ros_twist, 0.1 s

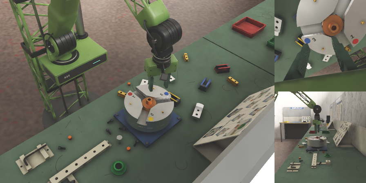R 751 62 161, 1 0 -100, -42 -91 0, 54. Base. Camera 1188 -467 838, -50 48 -72, 67 74 2

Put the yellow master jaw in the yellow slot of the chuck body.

twist: {linear: {x: -0.007, y: 0.137, z: -0.011}, angular: {x: -0.06, y: -0.05, z: -1.29}}
gripper: {position: 0.073}
cmd_vel: {linear: {x: 0.000, y: 0.000}, angular: {z: 0.00}}
